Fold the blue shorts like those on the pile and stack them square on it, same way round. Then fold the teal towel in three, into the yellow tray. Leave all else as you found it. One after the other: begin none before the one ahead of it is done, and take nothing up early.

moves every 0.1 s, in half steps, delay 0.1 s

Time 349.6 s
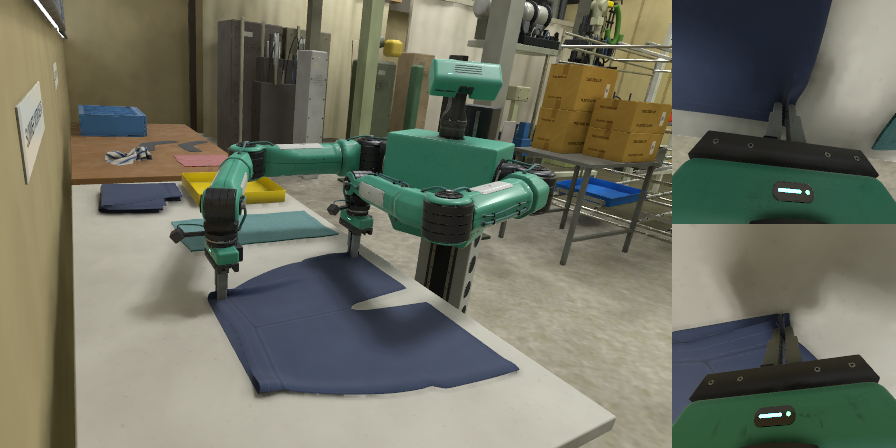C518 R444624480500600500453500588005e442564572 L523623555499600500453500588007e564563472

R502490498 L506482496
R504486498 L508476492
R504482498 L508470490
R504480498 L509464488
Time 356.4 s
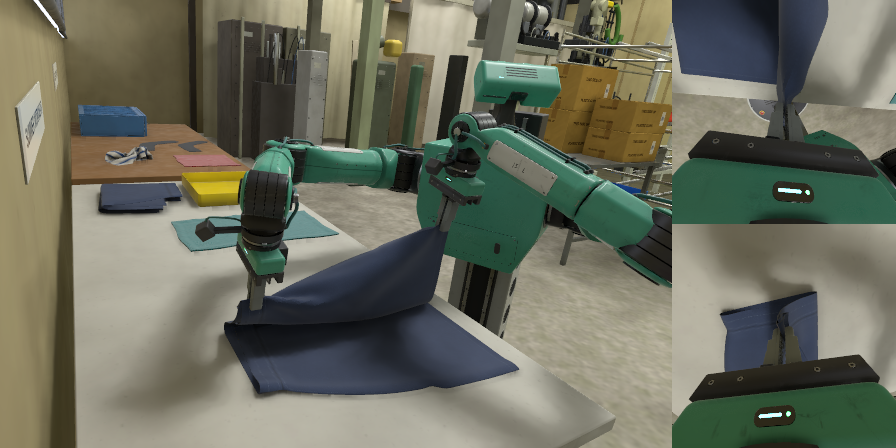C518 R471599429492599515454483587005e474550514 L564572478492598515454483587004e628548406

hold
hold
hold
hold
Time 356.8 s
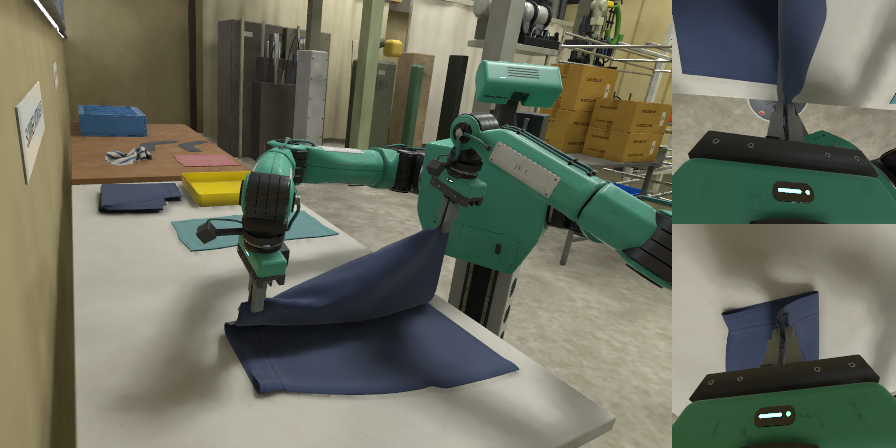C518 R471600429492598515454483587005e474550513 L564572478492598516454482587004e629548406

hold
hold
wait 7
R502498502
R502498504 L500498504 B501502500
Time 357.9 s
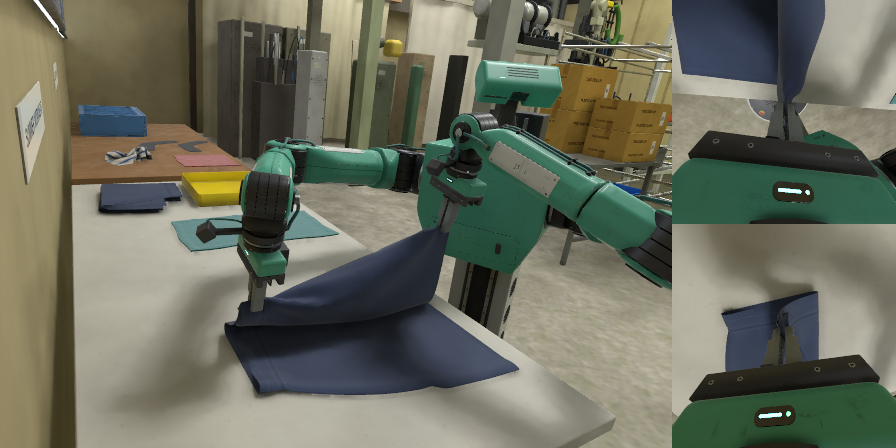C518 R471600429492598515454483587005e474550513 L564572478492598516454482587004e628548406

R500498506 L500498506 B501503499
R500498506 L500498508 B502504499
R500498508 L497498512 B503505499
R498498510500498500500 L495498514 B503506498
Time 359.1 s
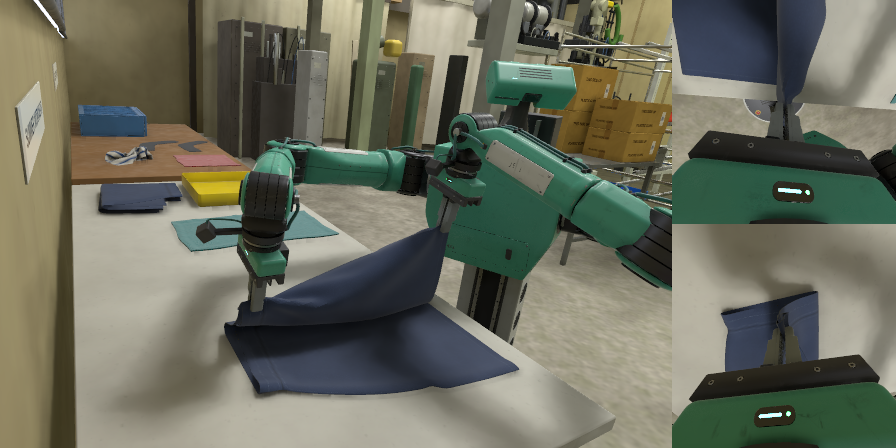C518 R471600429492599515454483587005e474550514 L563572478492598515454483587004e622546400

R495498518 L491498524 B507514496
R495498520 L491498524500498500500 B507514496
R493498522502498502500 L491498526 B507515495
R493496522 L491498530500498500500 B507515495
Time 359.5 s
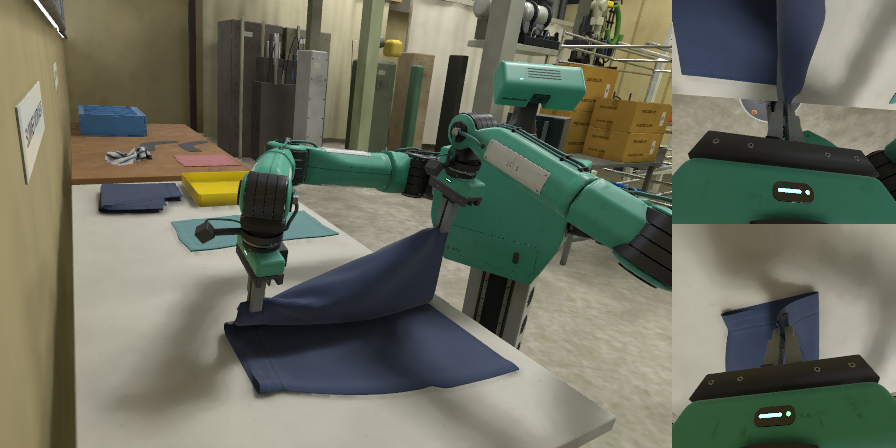C518 R471600429492599515454483587005e475550514 L563572478492598516454483587004e618544397

R493496522500498500500 L491498528 B507515495
R493498522 L491498526 B508515495
R491498522500498500500 L491498528500498502500 B508515495
R493498520 L491498526 B507515496
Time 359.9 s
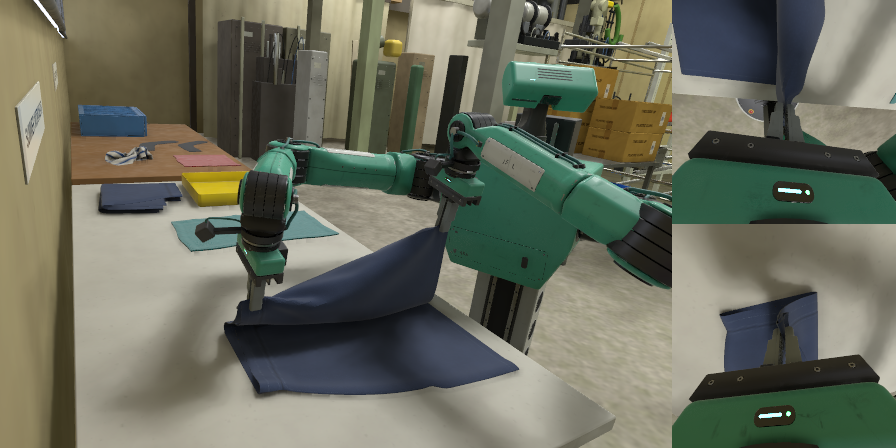C518 R470600429492599515454483587005e476550514 L563572478492598516454483587004e614542394

R493496520500498500500 L491498526 B507515496
R495496522 L493498528500498500500 B507515495
R493498520 L491498526 B507515495
R493498520500498500500 L491498526 B507514496
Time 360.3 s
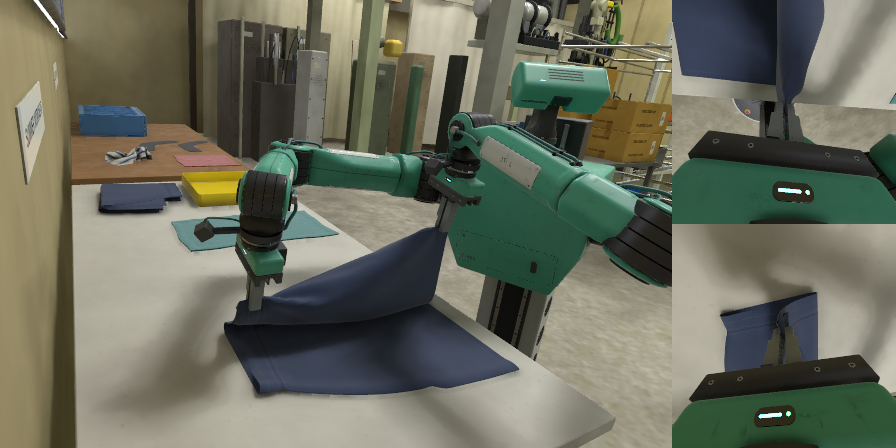C518 R470600430492599515454483587005e477551514 L563572478492599515454483587004e610541391

R495496518 L493498524502498500500 B507514496
R495496518 L493498522 B507513496
R495496516502498502500 L495498520 B506512496
R495496516 L495498520 B505511496
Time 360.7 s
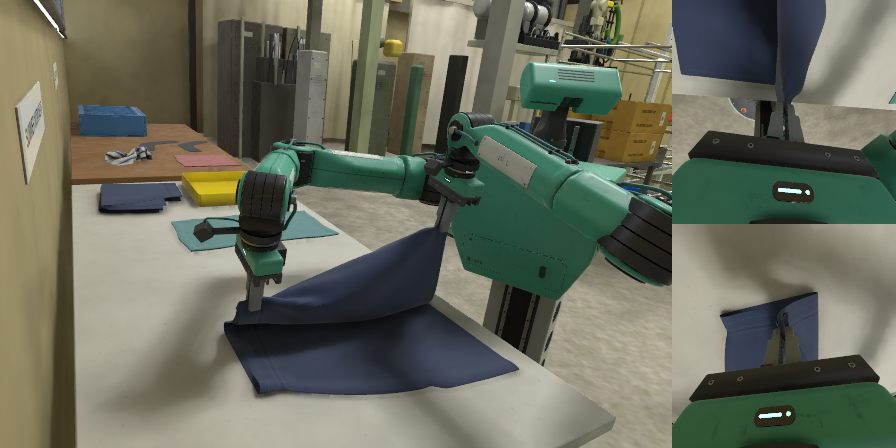C518 R470600429492599515454483587005e479551514 L563572478492598516454482587004e608540389

R495498516500498500500 L493498520500498502500 B505511497
R497498514 L495498518 B505510497
R497498512 L497498516 B505509497
R498498510 L497498514500500500500 B504508497
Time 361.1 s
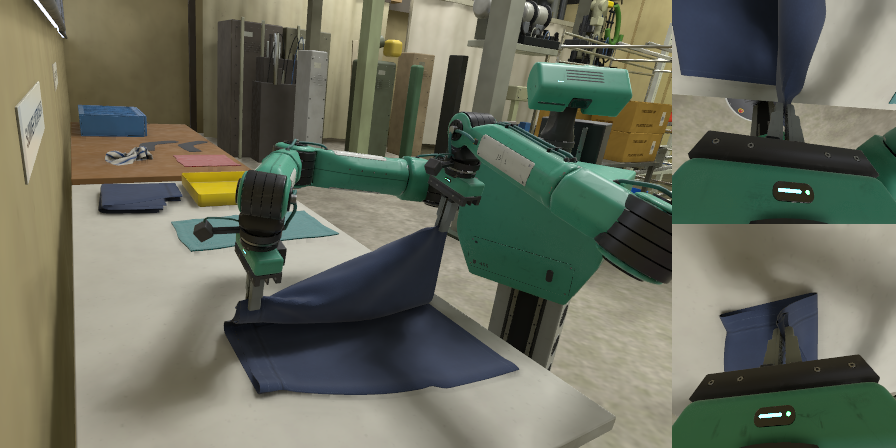C518 R470600429492599515454483587005e480551514 L563572478492598516454482587004e606539388

R498496510 L497498512 B503507498
R500496508 L500498510 B502505499
R502496508 L500498510 B502504499
R502498506500498500500 L500498508500498500500 B502504499
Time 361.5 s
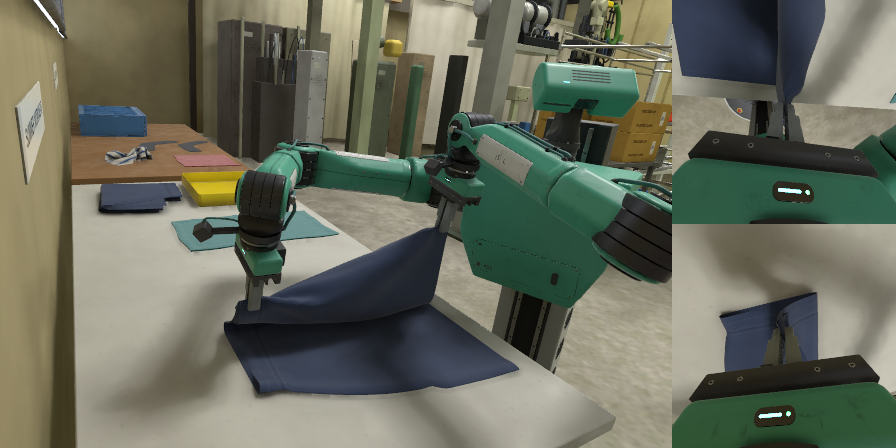C518 R470600429492599515455483587005e481551514 L563572478492598516455482587004e604538387

hold
L502498500
R502496500
hold
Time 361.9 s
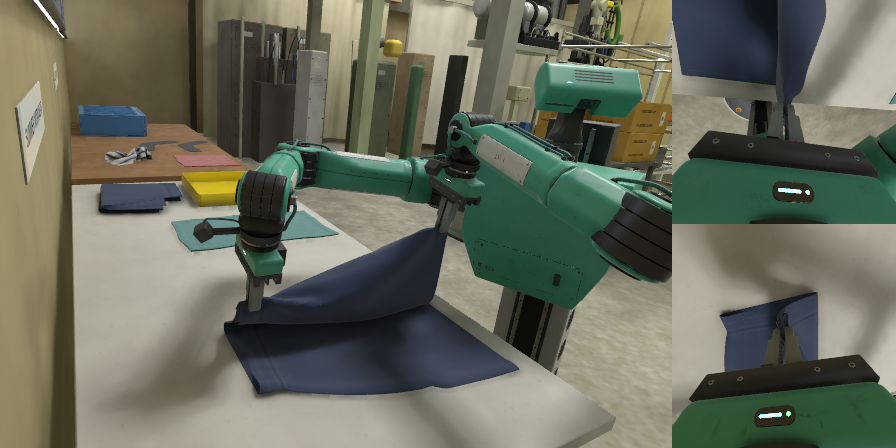C518 R470600429492599515454483587005e481551514 L563572478492598516454482587004e604538387

hold
hold
hold
hold
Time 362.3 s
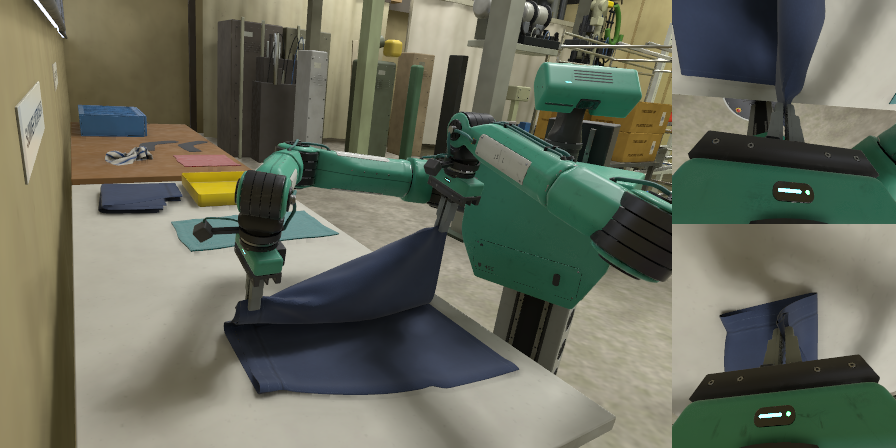C518 R470600429492599515454483587005e481551514 L563572478492598515454483587004e604538387

hold
hold
R508498502502498502500 L510500500502500502500
R514498503504498502500 L518500499504498502500
R514498501506500504500 L520500491506498502500
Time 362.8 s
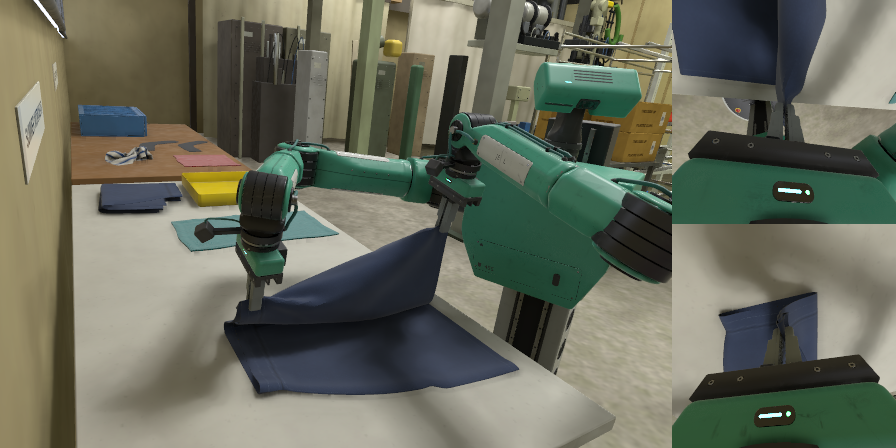C518 R471600430491598516453482587005e481551513 L564572478491598517454481587004e605539386

R510500496508500504500 L517502483506500504500
R506502492510500504500 L515504479508500504500
R506504490512500507500e512484469 L517506475512500505500
R508504490512500509500e512482463 L520508469514500507500
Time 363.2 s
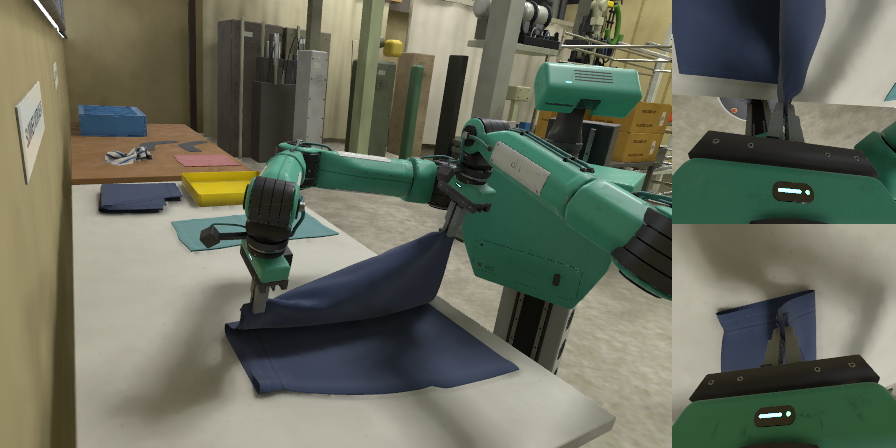C518 R472601428488597523454474585005e482549509 L567573473488597523454474585004e611544380

R509504488514500509500e514484459 L524510463516500509500
R509506488518500509500e520476451 L524514461518500509500
R511508487519500511500e525476449 L526520459518502509500
R511508487517500511500e527474445 L526522459517500511500
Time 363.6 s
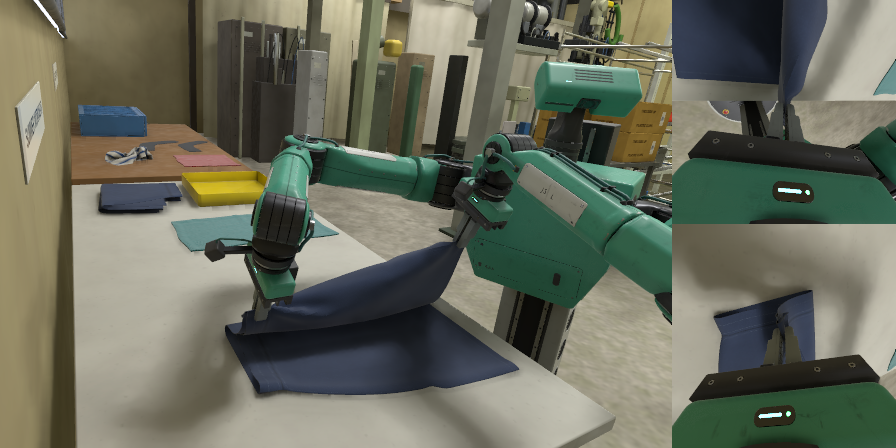C518 R474603426482592534457461581005e486544500 L572577465482592534457461581004e624555369

R509510488517500511500e529476443 L524524461519500511500
R509508488519500511500e533480442 L524526463520500509500
R509510488519500511500e535486440 L524530463520500509500
R509510488519500511500e533498444 L522532465517500511500
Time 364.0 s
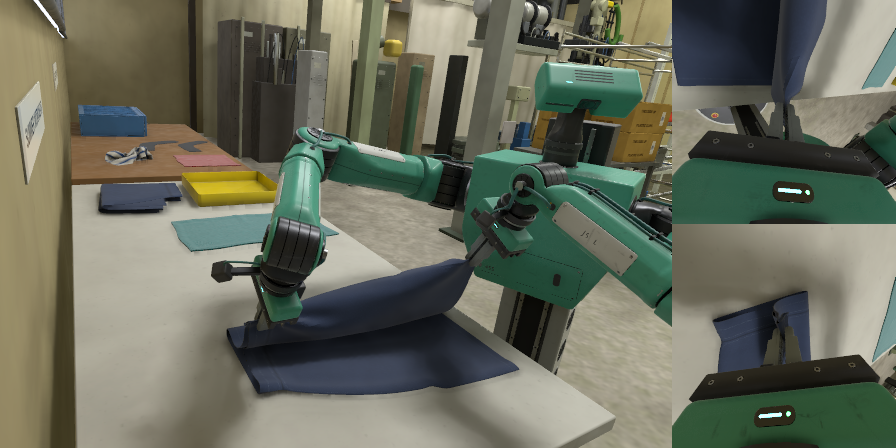C518 R475605423475585547460447575005e493539488 L576583456475585547460447574004e641570361

R508512490517500511500e529510447 L522534467517500511500
R506514492517498511500 L519538471520500509500
R506514492519498511500 L517540473520500509500
R506514492519500511500 L515540475519500511500
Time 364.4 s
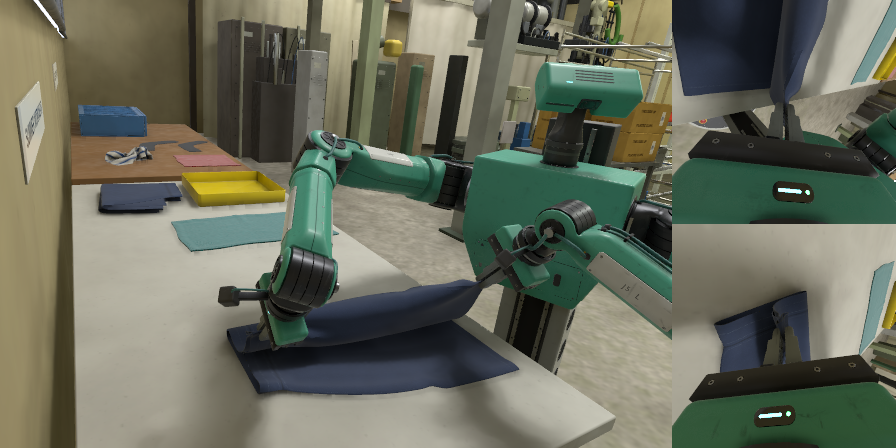C518 R477608420468575558465434566005e498541478 L580591449469575558464434566004e661585360

R506514494519500511500 L515542477519500511500
R504514494517500511500 L515544479517500511500
R504516494518500509500 L513546481518500509500
R504516496520500509500 L511546485520500509500
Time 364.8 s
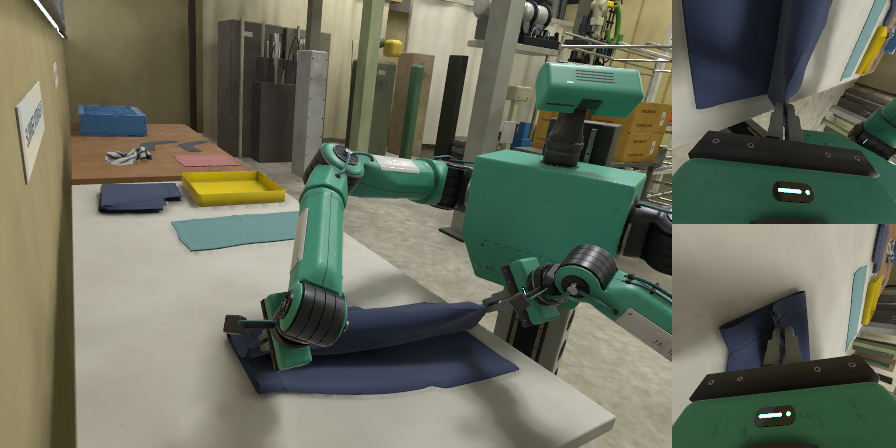C518 R478612419464564568470423556005e504546470 L583601444464564568470423556004e679597363

R504516496519500511500e542522456 L509546488518500509500
R502514498514498509500e538512458 L506544490514500509500
R502512498508498506500e528514469 L506542492510500506500
R502510500504500502500e517516483 L504536496
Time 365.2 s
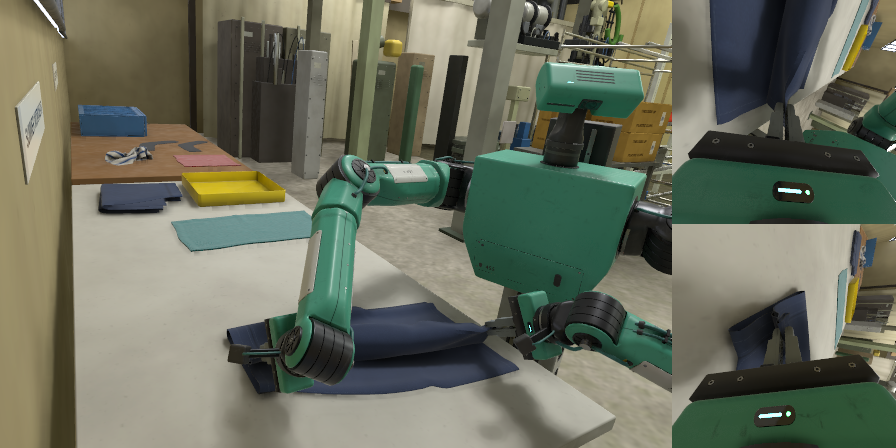C518 R478616417459554574475416547005e511549462 L585611441460553575475415547004e690605367

R500510502 L502532500
R500508502 L500526500
R500508502 L500520502
R500504502 L502514502
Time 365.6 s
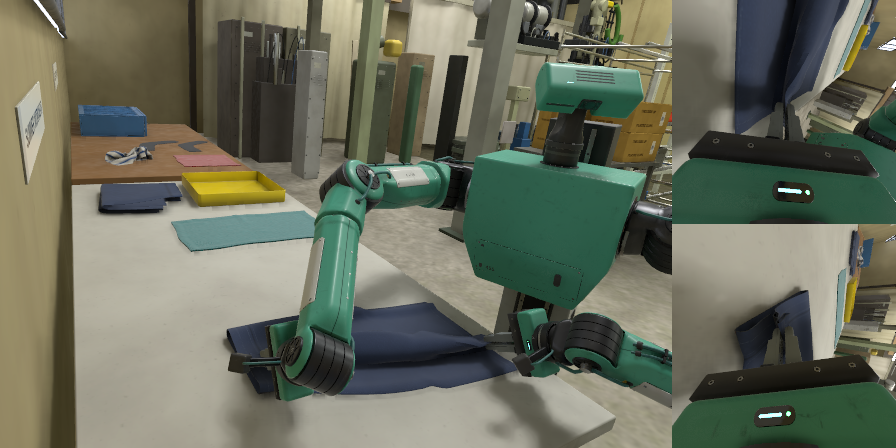C518 R478618417460553575475415547005e512551461 L585617440460553575475415547004e692607369

R500502504 L502510502
hold
R500500502
hold
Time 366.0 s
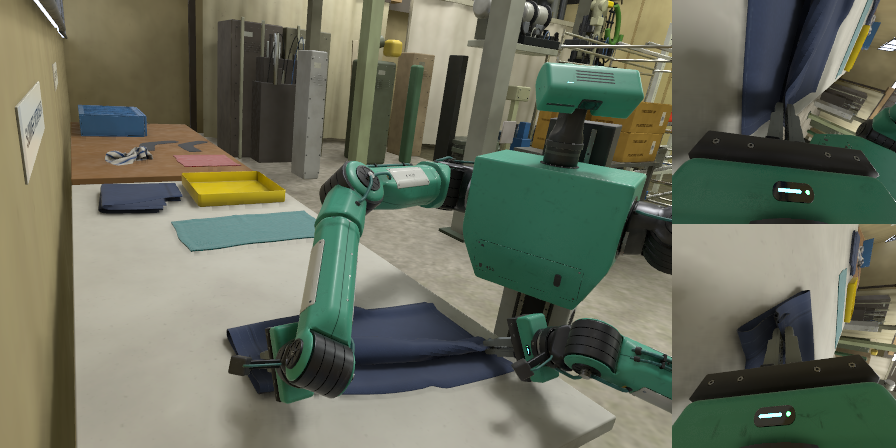C518 R478618417460553575475415547005e512551461 L585619440460553575475415547004e693608369

hold
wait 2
R500498506 L498498504
R498498506
hold
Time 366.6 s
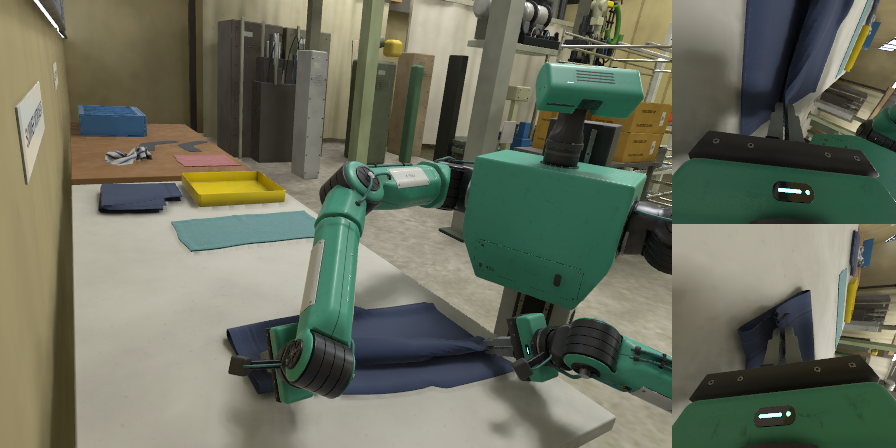C518 R478618417460553575475415547005e512551461 L585618441460553575475415547004e692608369

L500500504
hold
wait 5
R500496506500500500510 L500496504500500500510
R498492506500500500515 L498492504500500500516
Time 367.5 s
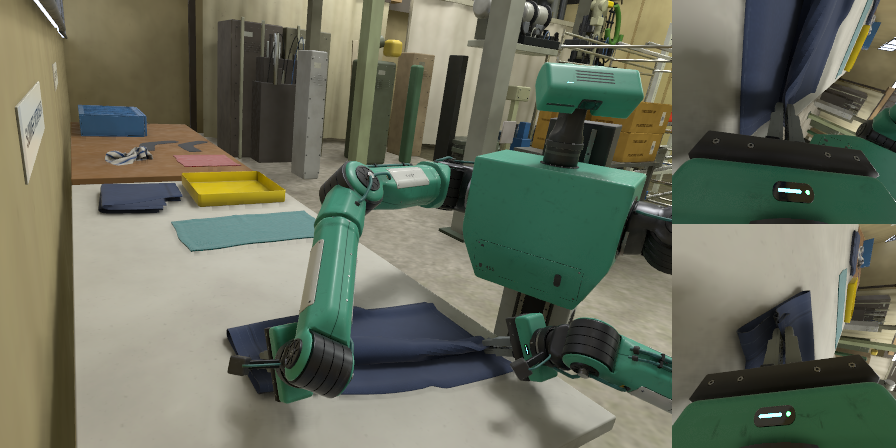C518 R478618418460553575475415547008e512551462 L585618441460553575475415547013e692608369

R498490506 L498490506
R498492508500500500508 L498492506500500500508
R500492508 L498492506
R500492506 L500492504
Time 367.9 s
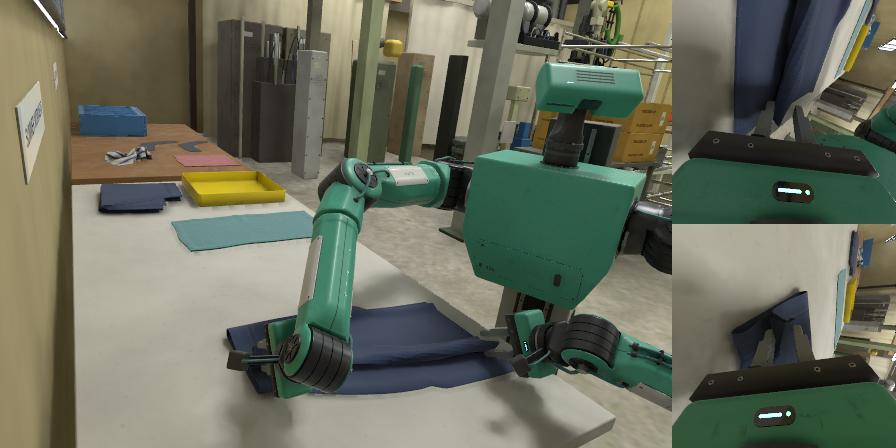C518 R478617418460553575475415547028e511550462 L584617442460553575475415547028e691608369

R502494498 L504494498
R506496490498500500500 L506498490498500498500
R513496481496500498500 L511498481496500498500
R517496473494500498500 L515496471494500498500
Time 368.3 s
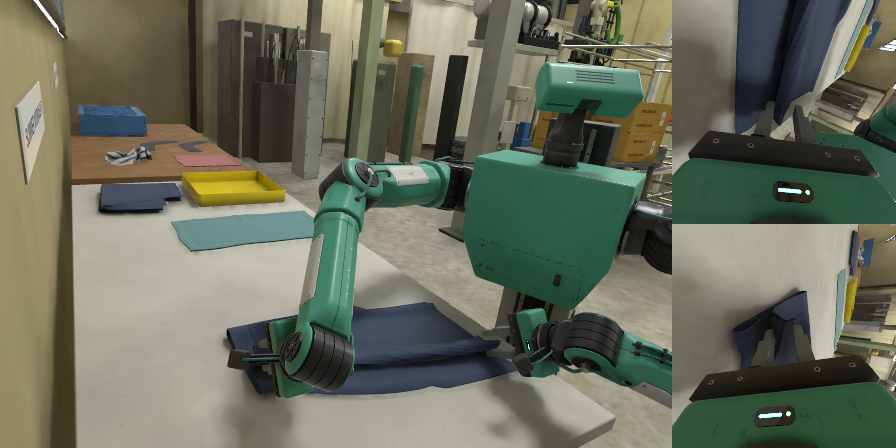C518 R479616416460554574474416548028e512550461 L585616439460554574474416548028e693606369

R522492465494500496500 L520492465494500498500
R524490461492500496503 L524490461492500496503
R522488465490500496500 L522488463490500494500
R517484471486500493500 L518486469488500493500
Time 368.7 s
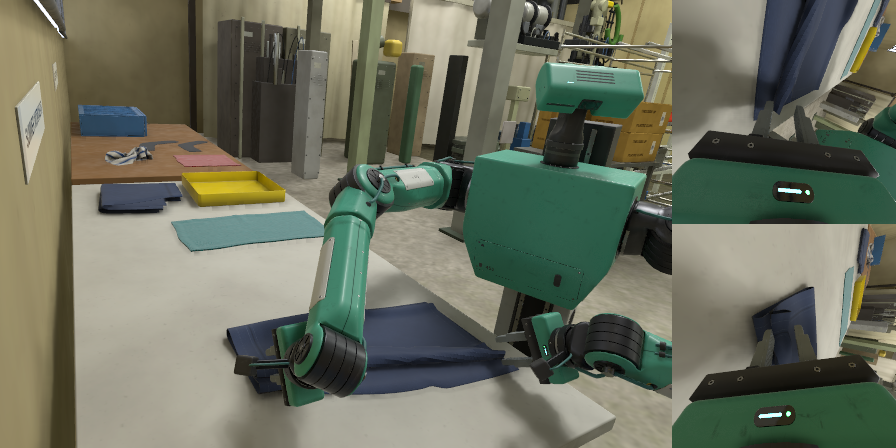C518 R483614408462560571472420553031e518552457 L590614431462560571472420553031e698601367

R515480479482500491500 L511482477484500491500
R511474485479500489504 L509476482479500489504
R509470488477500487500 L507470486477500487500
R508464490477500487503 L507466488477500487503
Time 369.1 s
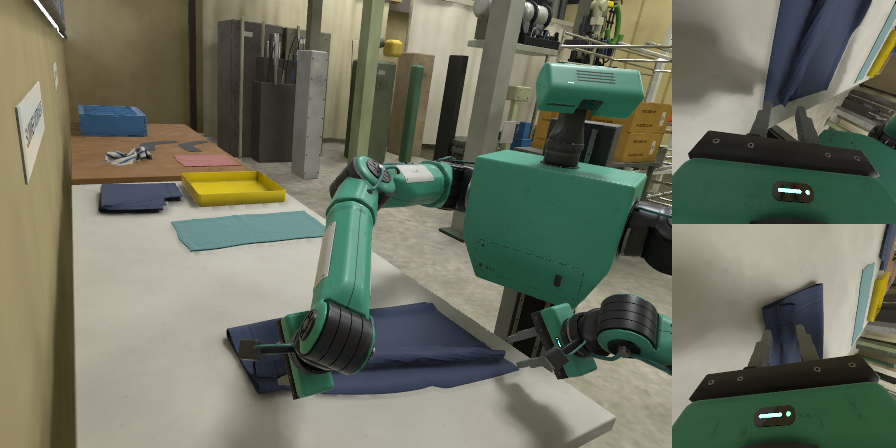C518 R486609403468572561466431564035e515546459 L592610426467572561466430563035e695594364

R508462492477500489500 L507464488477500489500
R508462492477500487500 L504462490477500489500
R508462494477500487500 L502462492477500487500
R506464498477500487504 L500462494477500487504
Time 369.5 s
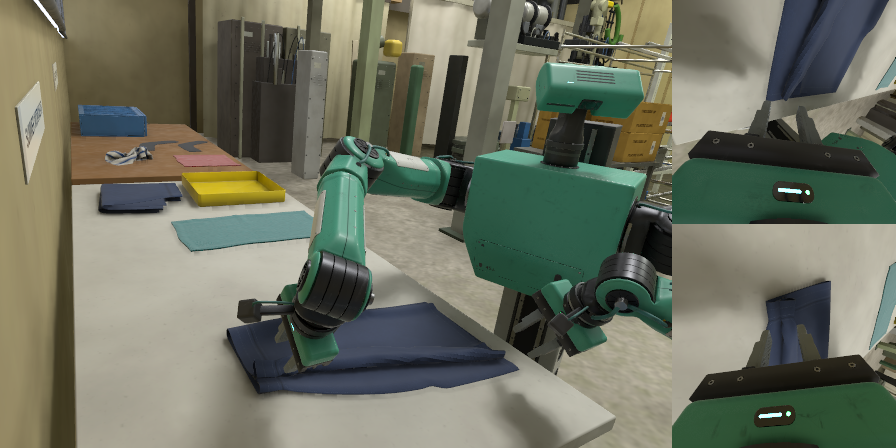C518 R488601401475584547460446574038e509538466 L594602423474584548460446574038e687586360

R502464502477500489500 L498464498477500489500
R502464506479500489500 L496464500479500489500
R500464510479500489500 L494466502479500487500e440452489
R497466512479500487505 L490466504479502487505
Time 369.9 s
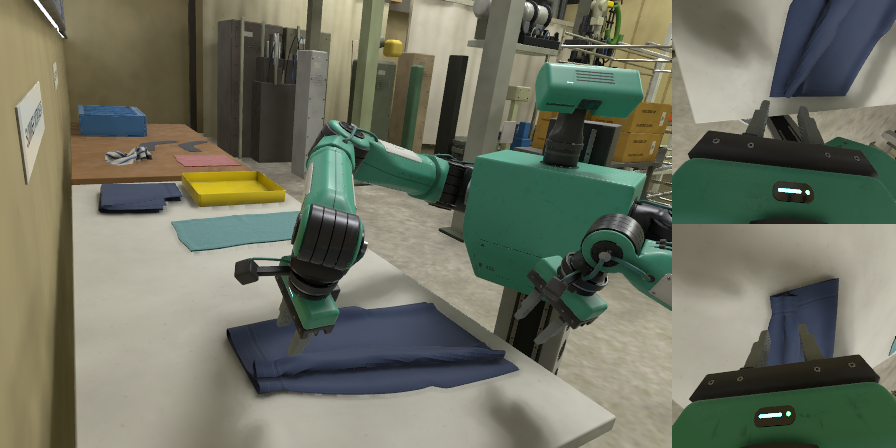C518 R488594401482593532456463582042e503532476 L593595422482593533456463581042e675576357

R495466516479500487500 L486464505479502489500
R495466518479500489500 L486466507479500489500
R493468520480500491500 L486468509481500489500
R493470520482500491500 L486470509482500491500
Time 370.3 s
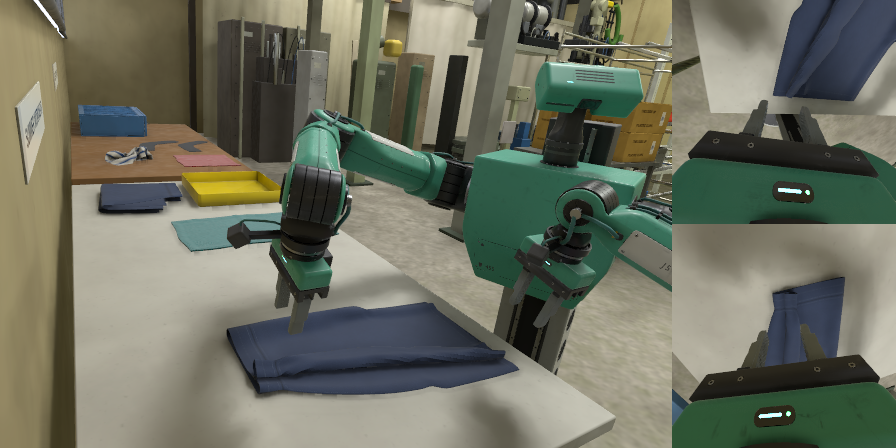C518 R487587404490598517454480586047e496529488 L590587424491598518454480586047e660565357

R495476520486500491500 L488474507484500493500e454456506
R497478516488500493503 L490480507488500493503e470454505
R497484512492500496500 L494486506492500496500e482458505
R500490508494500496500 L496490504494500498500e490470504
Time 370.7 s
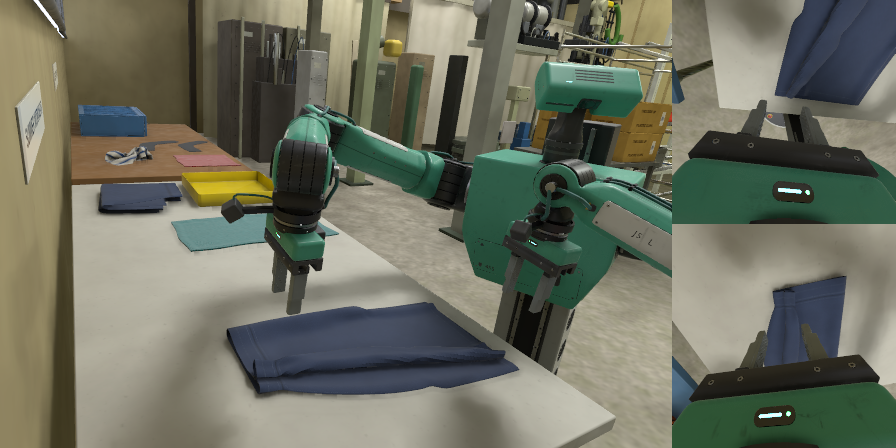C518 R486583407495599509453490588050e492528496 L587583425495599509453490588050e653555358

R500494504e500498502 L498494502e496484502
hold
hold
hold
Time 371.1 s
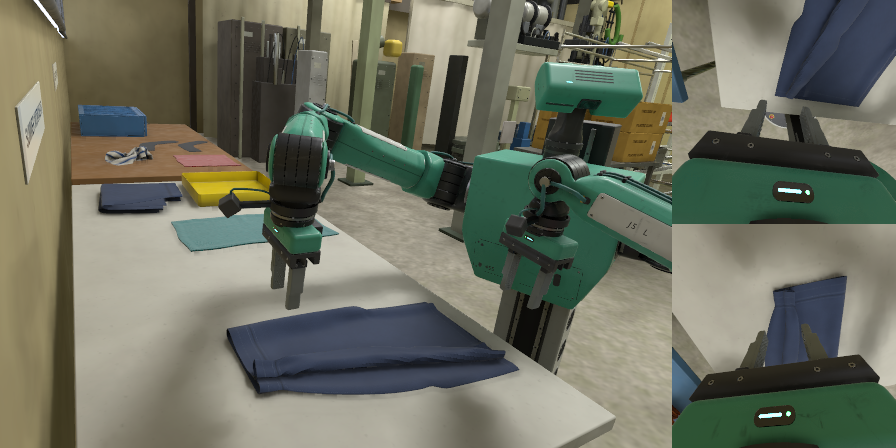C518 R485582408496600507453492588050e492527497 L587583425496600508453491588050e652553358

L502498502
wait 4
R504498500 L502500500
hold
L504498500
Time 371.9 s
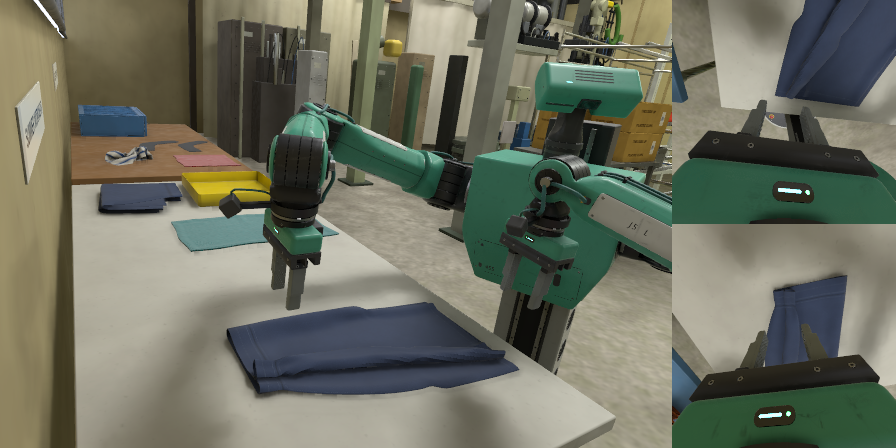C518 R486582408496600507453492588050e492527497 L587583425496600508453491588050e652553358

hold
L502498502
L500500502500500500503
R506500504 L496500504
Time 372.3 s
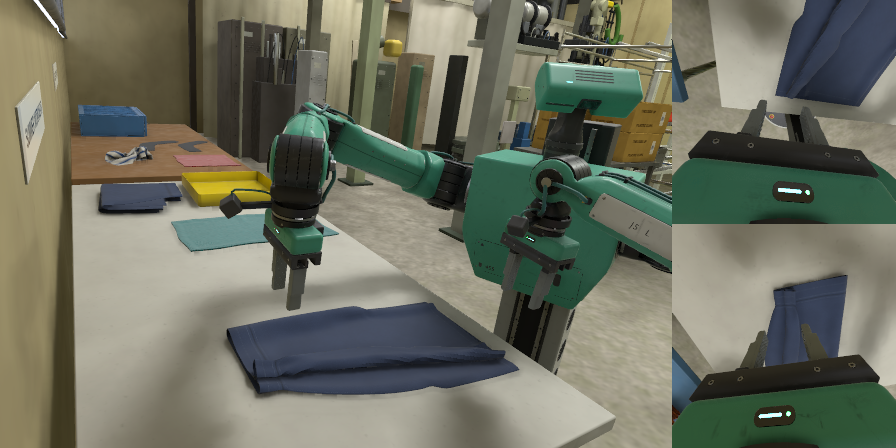C518 R486582408496600507453492588050e492527497 L587583425496600508453491588053e653553358

R510504506500500500506 L492502506500500500503
R515506511 L486506507498500500500
R519508513498500500507 L482510507498500500507
R523512515 L475512511498500500500
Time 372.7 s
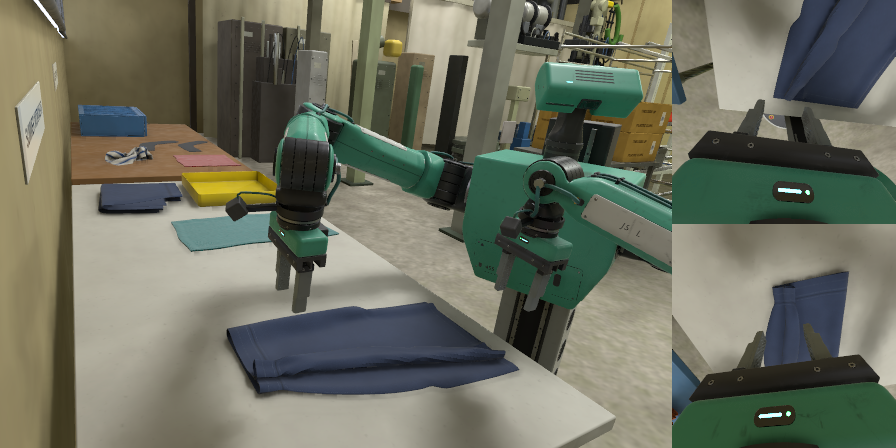C518 R489584409496600507453492588063e491528499 L584584426496600507453492588063e649554359

R527518517498500498509 L471516513498500498509
R531524520498500498500 L465522512496500498500
R533528522496500498511 L463526512496500500511
R535532524496500498500 L461532516496500500500
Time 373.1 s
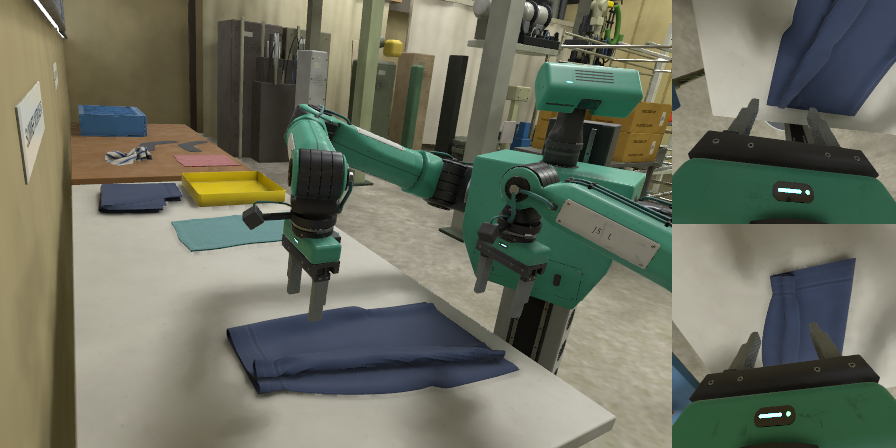C518 R495589413497600505453494588083e489529503 L576589428497600505453495588083e641555361

R535536524496500498511 L461536516496500500511
R533540522496500498500 L463540514496500498500
R533544520496500498511e491516512 L465542512496500498511
R529546517496500498500e494514508 L469544511
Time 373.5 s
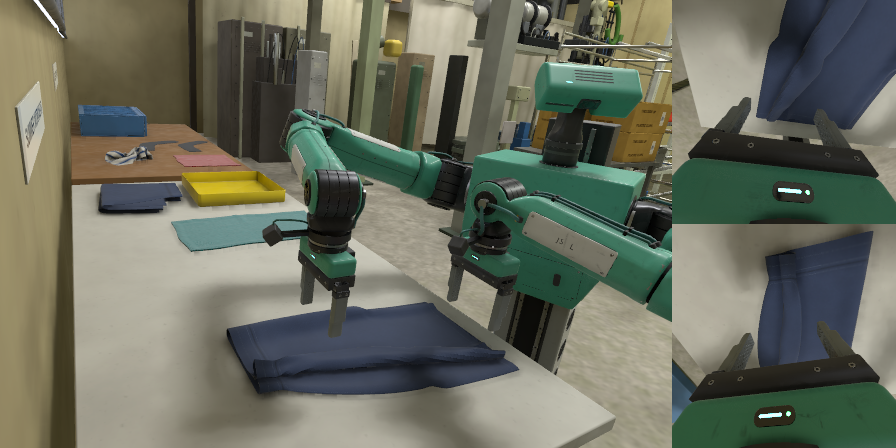C518 R502598418498600502453498588105e486533508 L568598431499600502453498588105e632559365

R525546517496500498505 L473548511496500500505
R521548515 L478548509
R519550513498500498500 L480550509498500500500
R517552511 L484552505
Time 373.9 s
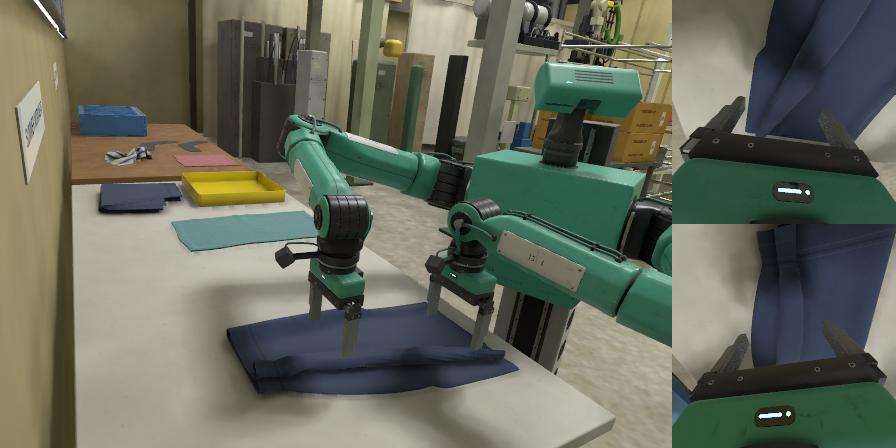C518 R506609421500600500453500588110e484537509 L562609433500600500452500588110e627564367

R514550509 L488550505
R508544504 L492544504
R506536502 L496538502
R504530502 L502532502
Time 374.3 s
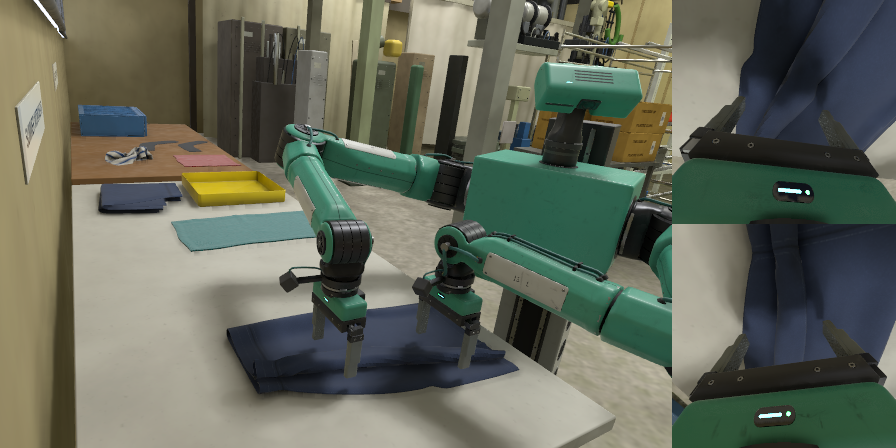C518 R508620422500600500453500588110e483542509 L559619434500600500452500588110e625570369

R504524502 L504524500
R502516500 L502516500
R502510500 L502512500
R502506500
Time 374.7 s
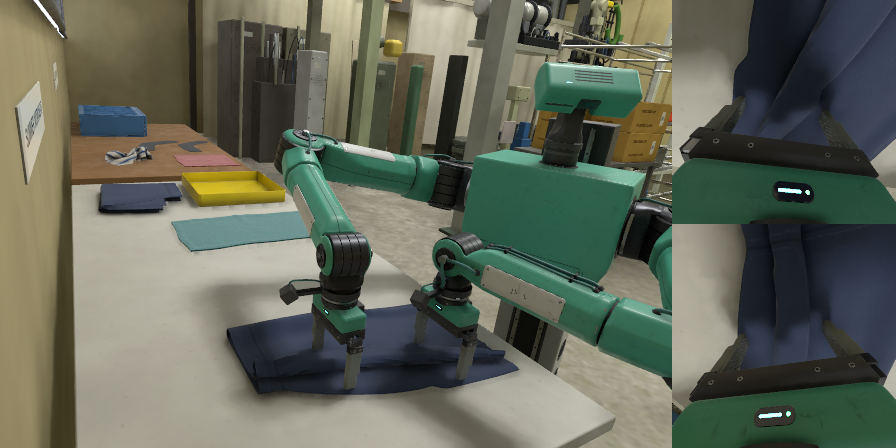C518 R508624422500600500453500588110e483544508 L559623434500600500453500588110e626573369

hold
L502504500
hold
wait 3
Re502494496 L502500500
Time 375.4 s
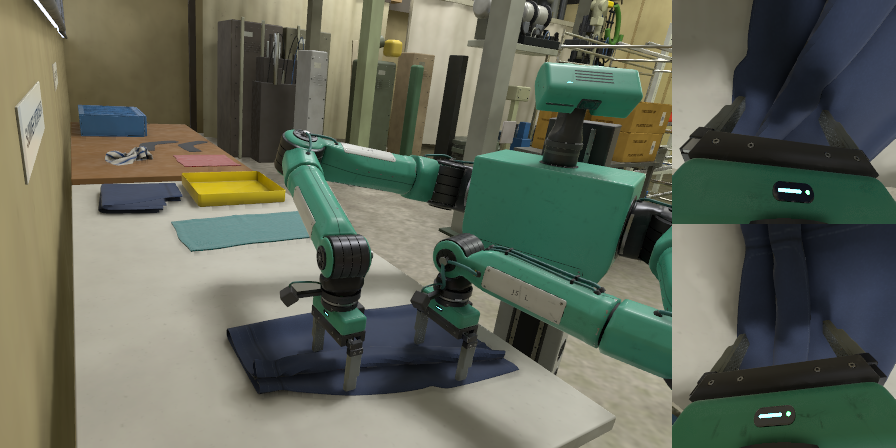C518 R508624422500600500453500588110e483544508 L559623434499600501453499588110e626573369

R502502500 L502498500
L502498500
L502498500
hold
